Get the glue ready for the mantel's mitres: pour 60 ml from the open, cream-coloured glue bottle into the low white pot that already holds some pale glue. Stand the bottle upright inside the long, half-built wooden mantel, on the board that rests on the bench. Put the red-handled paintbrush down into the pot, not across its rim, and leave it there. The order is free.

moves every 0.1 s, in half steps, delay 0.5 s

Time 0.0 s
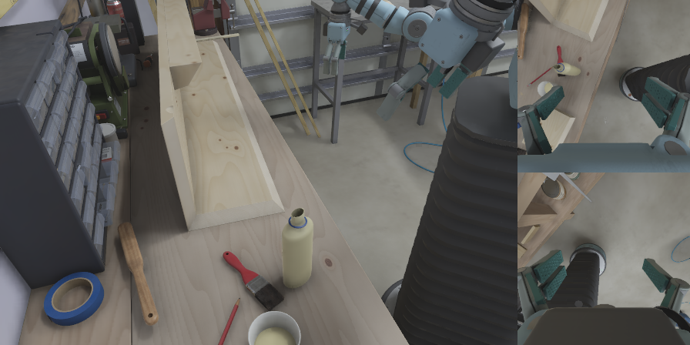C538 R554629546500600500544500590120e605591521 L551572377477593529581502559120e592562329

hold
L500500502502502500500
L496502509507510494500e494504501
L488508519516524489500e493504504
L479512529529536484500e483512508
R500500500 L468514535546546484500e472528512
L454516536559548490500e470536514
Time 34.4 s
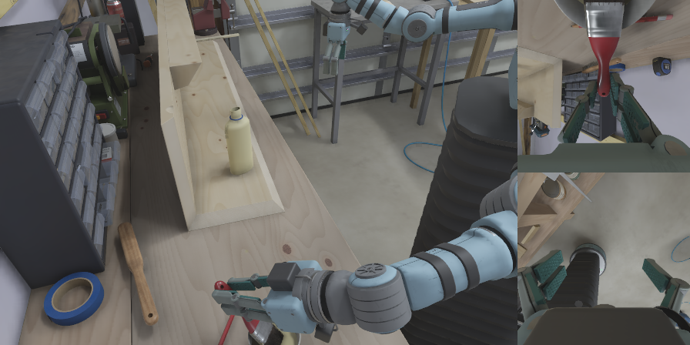C538 R554629546500600500544500590120e605591521 L481628335421548538457501410022e580593339

hold
hold
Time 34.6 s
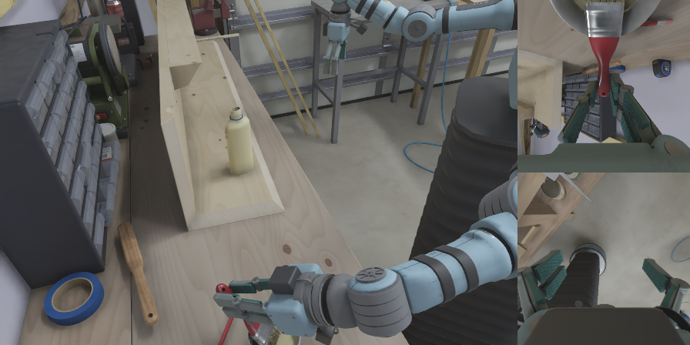C538 R554629546500600500544500590120e605591521 L481629334421548538457501410022e580594339

hold
L502498500500500500513
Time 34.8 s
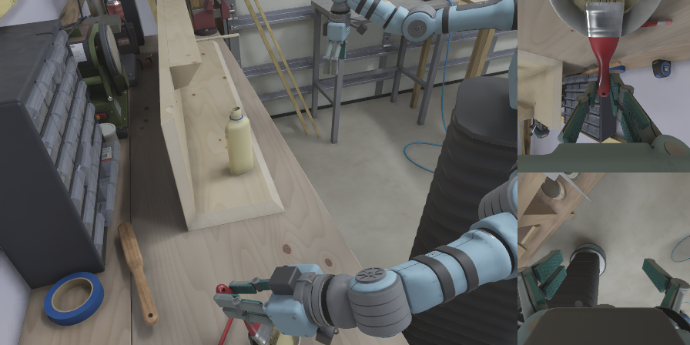C538 R554629546500600500544500590120e605591521 L481629334421548538457501410022e580594339

hold
hold
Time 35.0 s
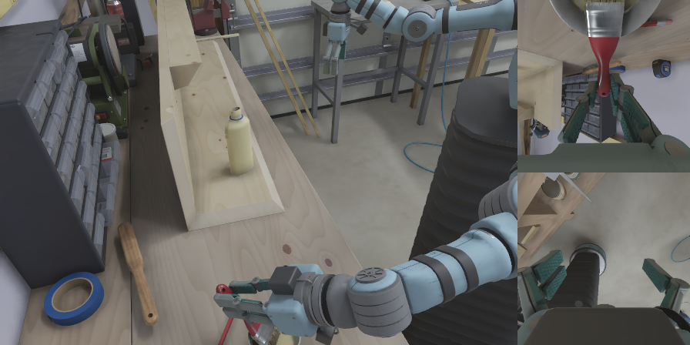C538 R554629546500600500544500590120e605591521 L481629334421548538457501410022e580594339

hold
L498498502
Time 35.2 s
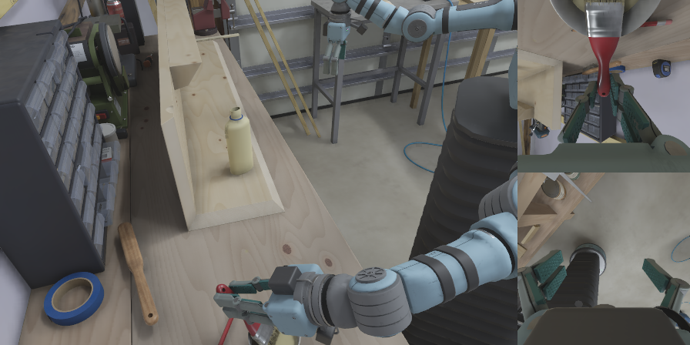C538 R554629546500600500544500590120e605591521 L481629334421548538457501410022e580594339

L498494502
L496484503500500500503
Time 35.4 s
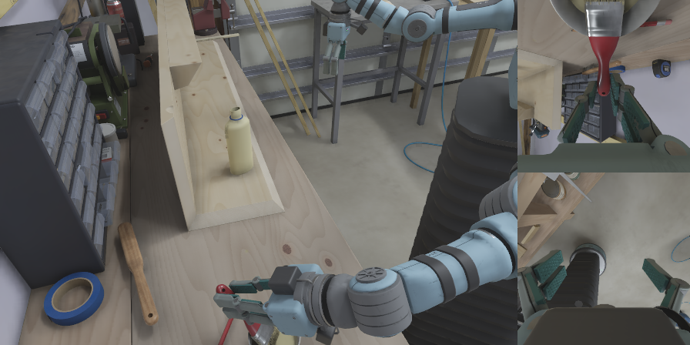C538 R554629546500600500544500590120e605591521 L481629334421548538457501410029e580594339

L493472504
L487456507500500500511
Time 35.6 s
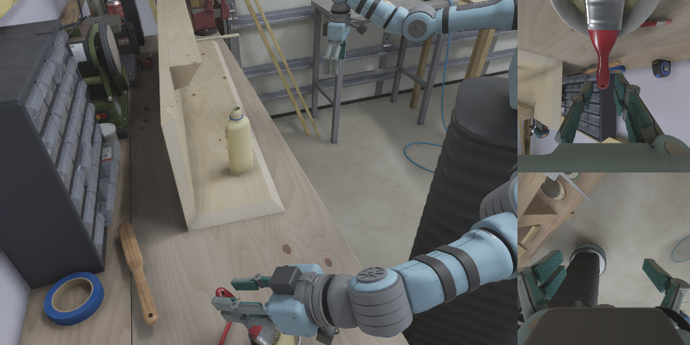C538 R554629546500600500544500590120e605591521 L481629334421548538457501410036e580594339

L484444510
L482438510500500500511
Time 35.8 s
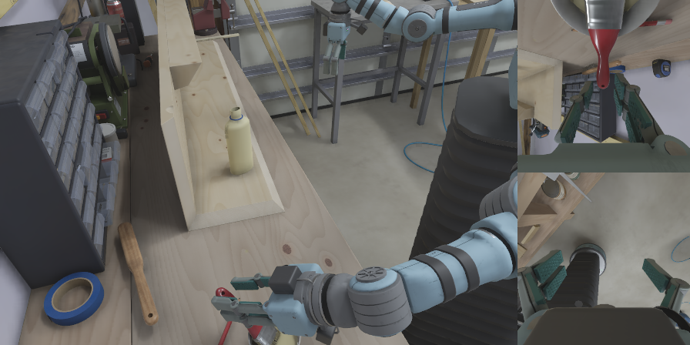C538 R554629546500600500544500590120e605591521 L481629335421548538457501410036e580594339

L480438510
L483448508500500502506
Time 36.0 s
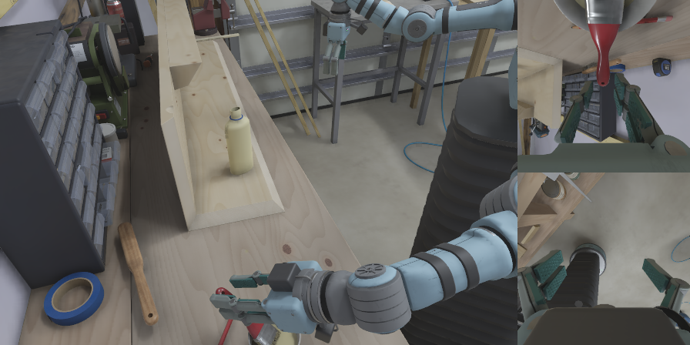C538 R554629546500600500544500590120e605591521 L480627335421549538457501410039e580594339

L489464506
L493478504
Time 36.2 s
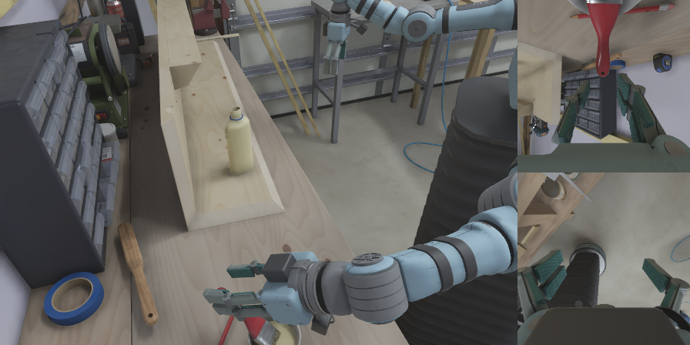C538 R554629546500600500544500590120e605591521 L479622335421549538457501410047e579592339

hold
L500498500500500500500
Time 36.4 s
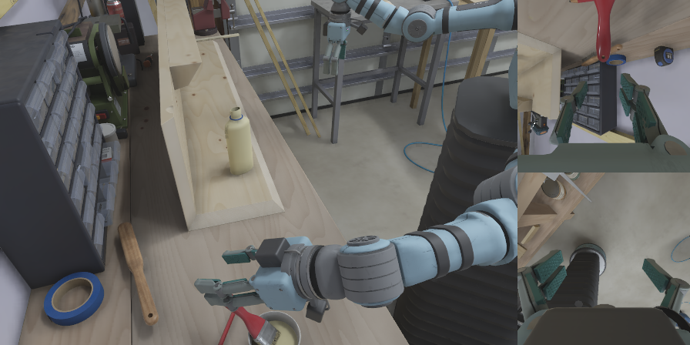C538 R554629546500600500544500590120e605591521 L477617336421549538457501410055e577590340

hold
hold
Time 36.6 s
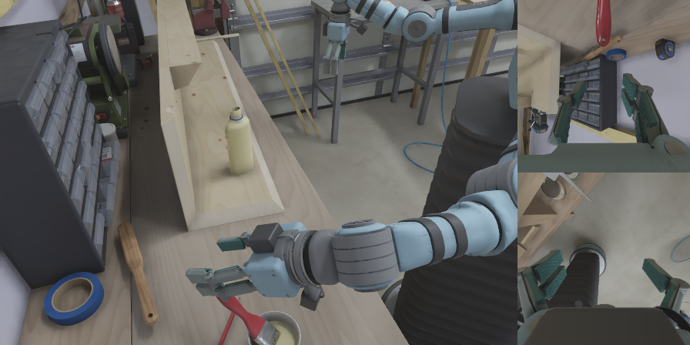C538 R554629546500600500544500590120e605591521 L475611337421549538457501410061e575588341

hold
hold
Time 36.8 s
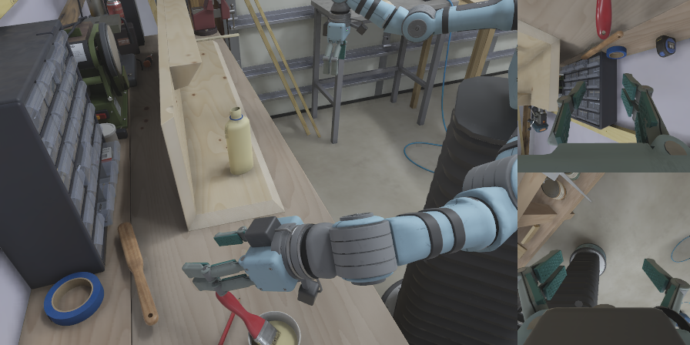C538 R554629546500600500544500590120e605591521 L475609338421548538457501410061e574588342

hold
hold
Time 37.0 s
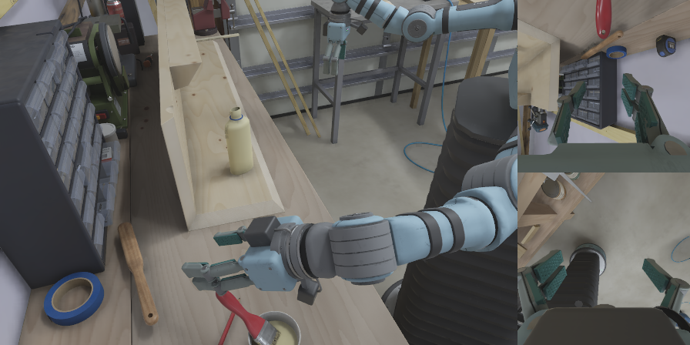C538 R554629546500600500544500590120e605591521 L475609338421549538457501410061e574588342

hold
hold
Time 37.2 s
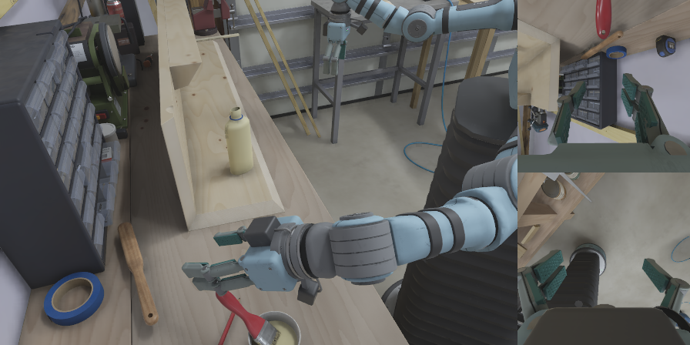C538 R554629546500600500544500590120e605591521 L475609338421549538457501410061e574588342

hold
hold
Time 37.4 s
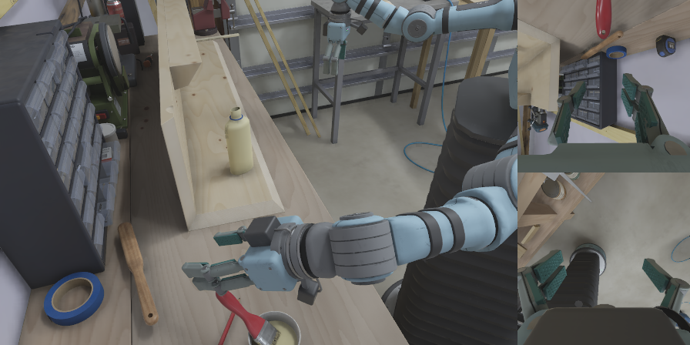C538 R554629546500600500544500590120e605591521 L475609338421549538457501410061e574588342

hold
hold
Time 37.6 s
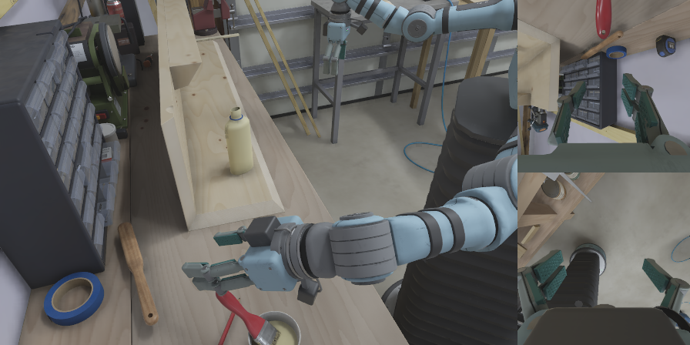C538 R554629546500600500544500590120e605591521 L475609338421549538457501410061e574588342

hold
hold
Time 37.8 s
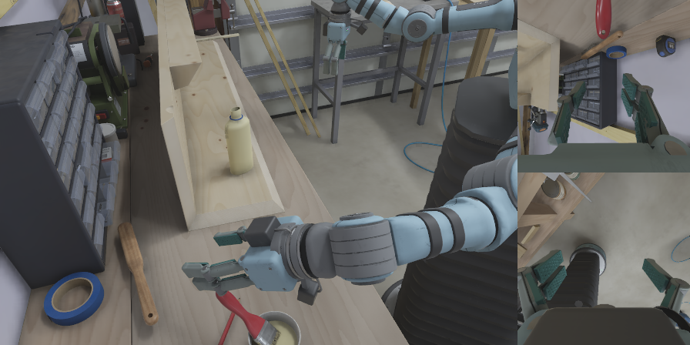C538 R554629546500600500544500590120e605591521 L475609338421549538457501410061e574588342

hold
hold
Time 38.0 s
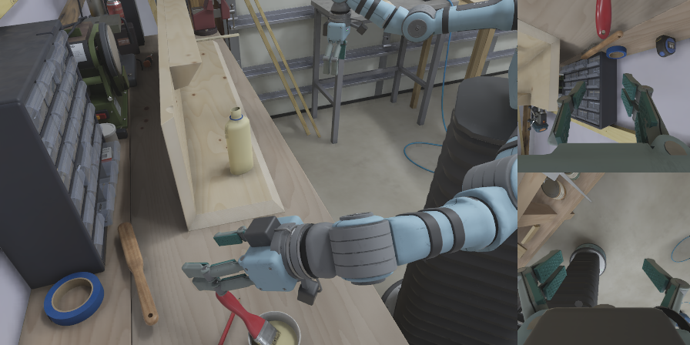C538 R554629546500600500544500590120e605591521 L475609338421549538457501410061e574588342

hold
hold
